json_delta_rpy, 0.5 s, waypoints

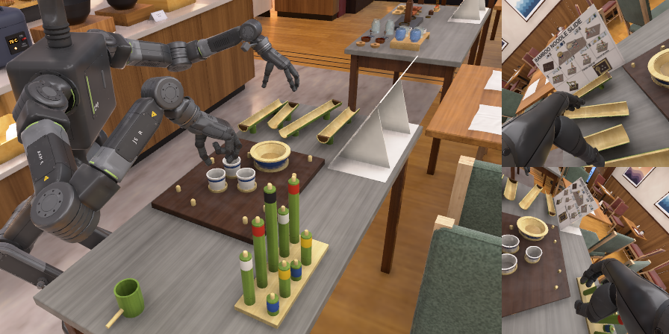R 441 -262 254, 0 0 -100, 95 32 0, 34, tips 15 23 124, 23 72 125, 6 71 125, -10 40 65, -21 39 59. L 609 353 175, 0 0 -100, -93 36 0, 96, tips 15 12 123, 21 -106 124, 4 -106 125, -13 -107 122, -28 -104 102. Base. Camera 566 -1156 801, -5 84 -54, 100 1 -6

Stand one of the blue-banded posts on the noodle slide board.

{"right": {"position": {"x": 71.3, "y": -184.9, "z": 35.5}, "rotation": {"roll": -0.3, "pitch": -0.2, "yaw": -5.7}, "grip": 0.39, "thumb": {"thumb_x": 0.1, "thumb_y": -2.7, "thumb_z": 0.3}, "index": {"index_x": 0.6, "index_y": 0.5, "index_z": 0.0}, "middle": {"middle_x": 0.0, "middle_y": 1.1, "middle_z": 0.5}, "ring": {"ring_x": 0.0, "ring_y": -0.1, "ring_z": 0.3}, "little": {"little_x": 0.2, "little_y": 0.0, "little_z": 1.4}}, "left": {"position": {"x": 0.2, "y": -0.4, "z": -0.1}}, "base": {"forward": -0.1, "left": 0.3, "turn_left": 0.0}}
